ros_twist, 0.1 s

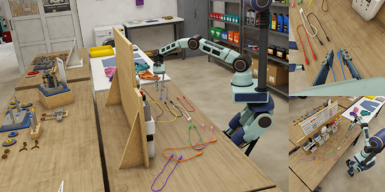R 629 -104 90, -6 57 -82, 100 10 0, 28. Base. Camera 219 2095 855, 22 -91 -34, -97 -20 -10

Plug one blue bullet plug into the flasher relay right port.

twist: {linear: {x: -0.001, y: -0.011, z: -0.101}, angular: {x: 0.00, y: 0.00, z: 0.00}}
gripper: {position: 0.028}
cmd_vel: {linear: {x: 0.000, y: 0.000}, angular: {z: 0.00}}
